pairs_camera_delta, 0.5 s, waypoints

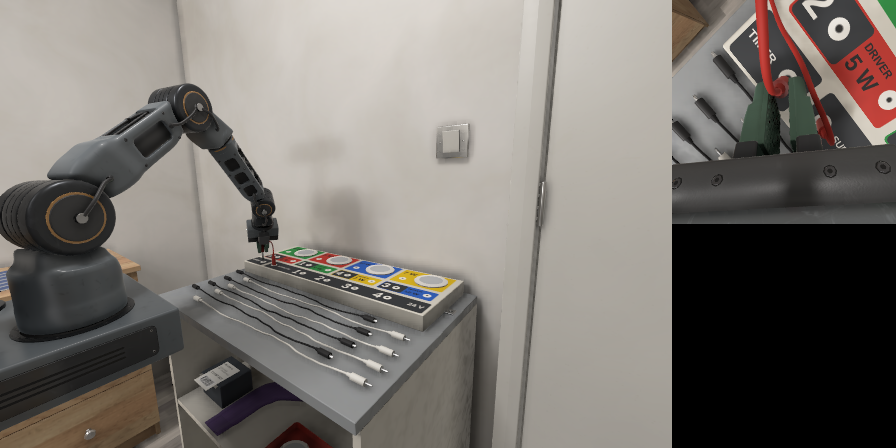R -249 76 1054, -15 74 65, 94 -8 32, 12. Base. Camera 1140, -3 -98 -18

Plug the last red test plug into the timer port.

position x=+1 y=+15 z=+4 rotation rx=+0.1 ry=+0.0 rz=-0.1 grip=-12 | base forward=+0 left=+0 turn_left=+0.0
